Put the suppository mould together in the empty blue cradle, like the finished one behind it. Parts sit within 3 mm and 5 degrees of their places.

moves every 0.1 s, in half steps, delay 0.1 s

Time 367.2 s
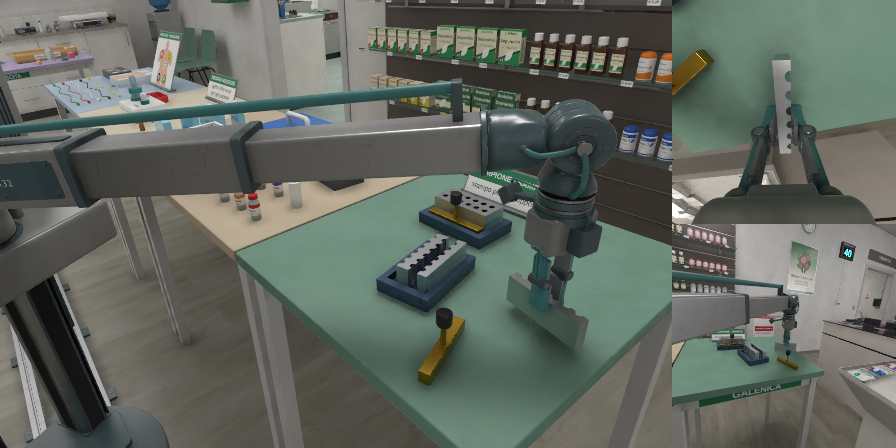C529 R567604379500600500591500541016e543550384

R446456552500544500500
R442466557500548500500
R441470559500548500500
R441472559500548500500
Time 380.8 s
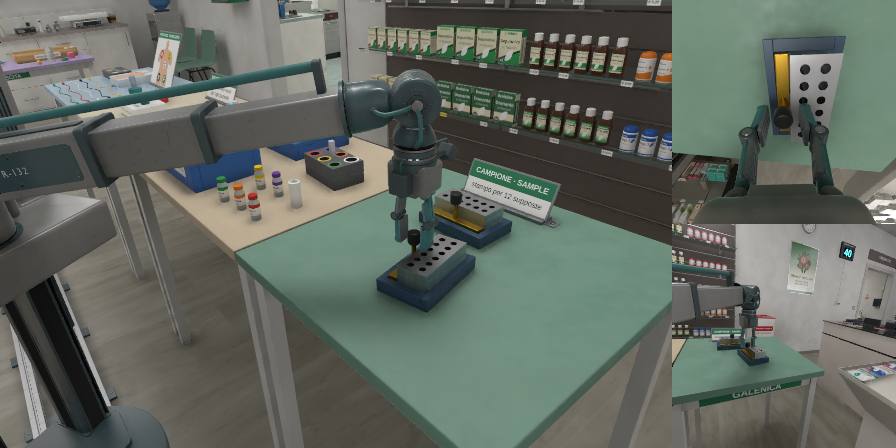C529 R527601417500600500575500433036e503547419

R500414500
R500392500
R500388500
R500404500
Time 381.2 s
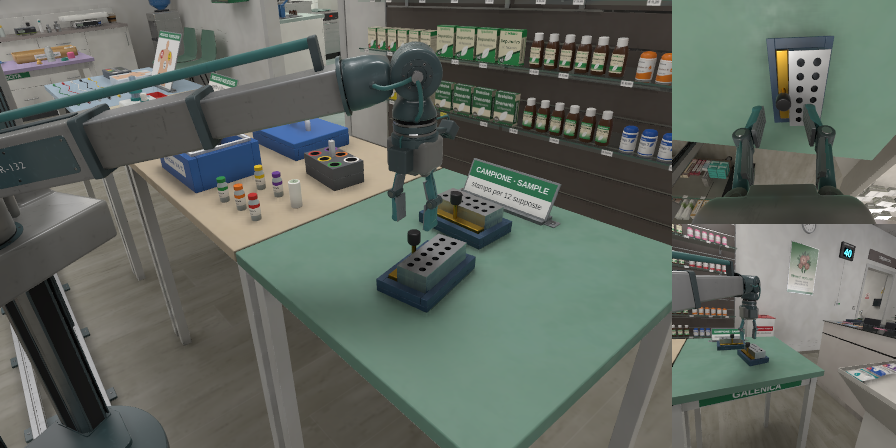C529 R527589417500600500575500433053e503536419

R500438500
hold
hold
hold
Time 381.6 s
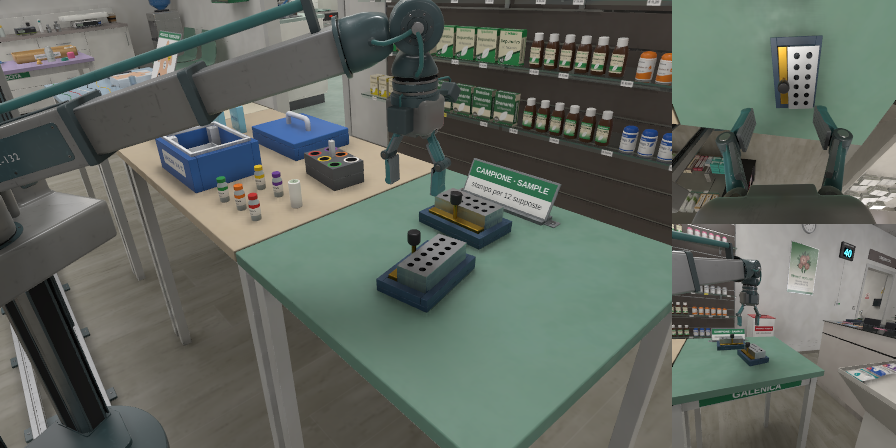C529 R527576417500600500575500433070e503525419

hold
hold
hold
hold
